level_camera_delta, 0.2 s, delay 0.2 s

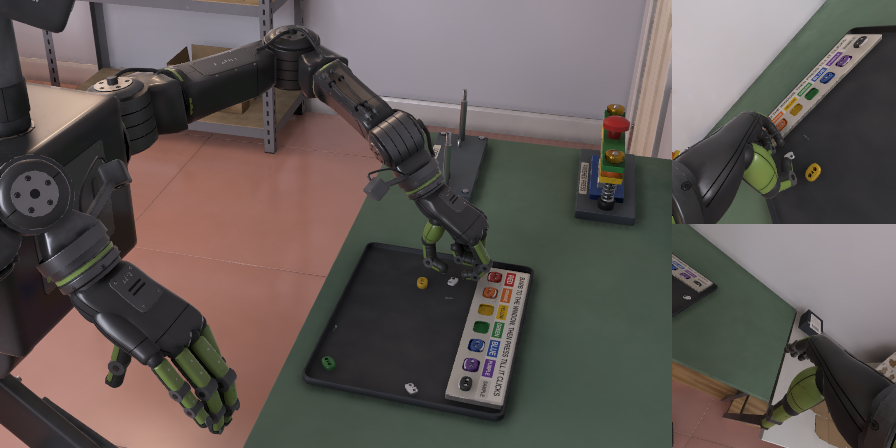R -153 577 658, 0 100 0, 94 0 -33, 96, tips 15 -12 123, 21 106 124, 4 106 125, -13 107 122, -28 104 102. L 178 773 1130, 3 100 -1, -87 3 49, 10, tips 17 -29 106, 18 -65 108, 7 -43 73, -10 -40 66, -21 -39 59. Base. Camera 789, 0 52 86, 100 0 0

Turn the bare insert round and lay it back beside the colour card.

R500500500500500500500 L503498500500559500499t500500500i499501501m500500501r500500500l500500500 B500500500
